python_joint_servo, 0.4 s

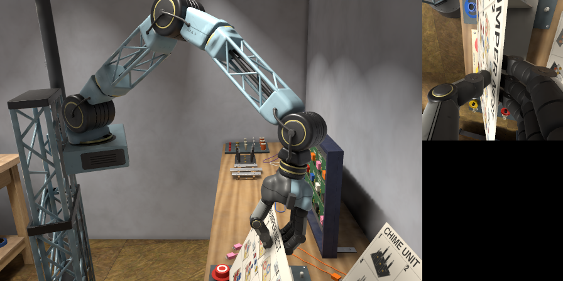R joints 45 51 -14 80 4 60 -37, 479 -611 291, -20 7 -98, 92 -33 -21, 0, tips 0 -13 174, 30 7 177, 0 7 177, -30 7 177. Torso joints 749. Base. Camera 162 -1256 753, 25 93 -28, 96 -27 -5
arm.servo_j([0.780, 0.885, -0.237, 1.402, 0.073, 1.050, -0.641])
arm.gripper.move(0.000)
arm.move_thumb(0.000, -0.013, 0.174)
arm.move_index(0.030, 0.007, 0.177)
arm.move_middle(0.000, 0.007, 0.177)
arm.move_ring(-0.030, 0.007, 0.177)
torso.move(0.749)
base.move(0.000, 0.000, 0.000)

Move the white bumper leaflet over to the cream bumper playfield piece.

arm.servo_j([0.780, 0.903, -0.235, 1.380, 0.076, 1.050, -0.636])
arm.move_thumb(0.000, 0.010, 0.162)
arm.move_index(0.030, -0.005, 0.171)
arm.move_middle(0.000, -0.005, 0.171)
arm.move_ring(-0.030, -0.005, 0.171)
